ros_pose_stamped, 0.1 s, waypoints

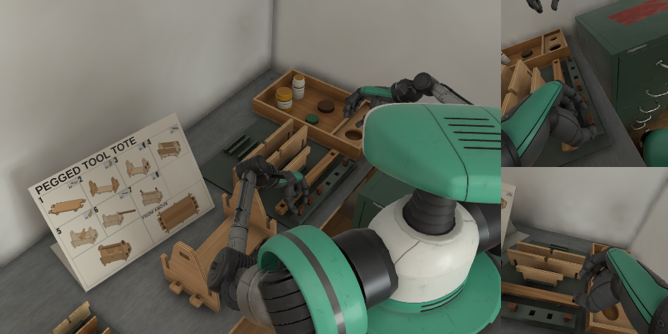R 573 -321 200, 6 48 -87, 94 25 21, 28, tips 15 25 124, 21 68 125, 4 69 125, -12 69 122, -28 71 109. L 465 -88 59, -34 -17 -92, -43 90 -1, 20, tips 15 -23 124, 15 -71 125, 6 -43 75, -10 -40 66, -21 -39 60. Base. Camera -311 471 1131, 63 -33 -70, -46 -89 0
right_pose: {position: {x: 0.5732, y: -0.3215, z: 0.1999}, orientation: {x: -0.569, y: -0.782, z: -0.222, w: 0.120}}
right_gripper: {position: 0.0280}
right_thumb: {thumb_x: 0.0151, thumb_y: 0.0254, thumb_z: 0.1242}
right_index: {index_x: 0.0213, index_y: 0.0681, index_z: 0.1252}
right_middle: {middle_x: 0.0041, middle_y: 0.0687, middle_z: 0.1254}
right_ring: {ring_x: -0.0123, ring_y: 0.0685, ring_z: 0.1218}
right_little: {little_x: -0.0280, little_y: 0.0712, little_z: 0.1094}
left_pose: {position: {x: 0.4650, y: -0.0877, z: 0.0588}, orientation: {x: 0.214, y: -0.957, z: 0.049, w: 0.189}}
left_gripper: {position: 0.0199}
left_thumb: {thumb_x: 0.0152, thumb_y: -0.0225, thumb_z: 0.1243}
left_index: {index_x: 0.0151, index_y: -0.0715, index_z: 0.1251}
left_middle: {middle_x: 0.0062, middle_y: -0.0434, middle_z: 0.0746}
left_ring: {ring_x: -0.0101, ring_y: -0.0404, ring_z: 0.0664}
left_little: {little_x: -0.0210, little_y: -0.0393, little_z: 0.0597}
base: {forward: 0.0000, left: 0.0000, turn_left: 0.000}

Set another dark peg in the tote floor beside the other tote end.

right_pose: {position: {x: 0.5735, y: -0.3210, z: 0.1997}, orientation: {x: -0.569, y: -0.783, z: -0.217, w: 0.123}}
right_gripper: {position: 0.0288}
right_thumb: {thumb_x: 0.0152, thumb_y: 0.0246, thumb_z: 0.1241}
right_index: {index_x: 0.0215, index_y: 0.0683, index_z: 0.1253}
right_middle: {middle_x: 0.0041, middle_y: 0.0688, middle_z: 0.1249}
right_ring: {ring_x: -0.0124, ring_y: 0.0687, ring_z: 0.1218}
right_little: {little_x: -0.0278, little_y: 0.0711, little_z: 0.1094}
left_pose: {position: {x: 0.4641, y: -0.0869, z: 0.0522}, orientation: {x: 0.213, y: -0.957, z: 0.045, w: 0.193}}
left_gripper: {position: 0.0208}
left_thumb: {thumb_x: 0.0149, thumb_y: -0.0225, thumb_z: 0.1241}
left_index: {index_x: 0.0148, index_y: -0.0716, index_z: 0.1251}
left_middle: {middle_x: 0.0061, middle_y: -0.0439, middle_z: 0.0744}
left_ring: {ring_x: -0.0102, ring_y: -0.0400, ring_z: 0.0663}
left_little: {little_x: -0.0214, little_y: -0.0393, little_z: 0.0596}
base: {forward: -0.0001, left: 0.0000, turn_left: 0.000}
